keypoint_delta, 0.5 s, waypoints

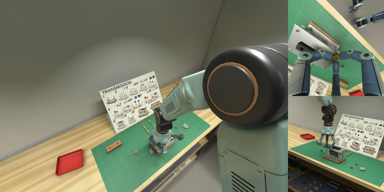R 84 636 326, 0 100 0, -71 0 -70, 19, tips 0 -18 133, 16 8 133, -15 9 132. Base. Camera 724, 0 66 75, 100 0 0

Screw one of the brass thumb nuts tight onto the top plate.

R497501499470500502540500503t500507500i495498500m506497501 B500500500
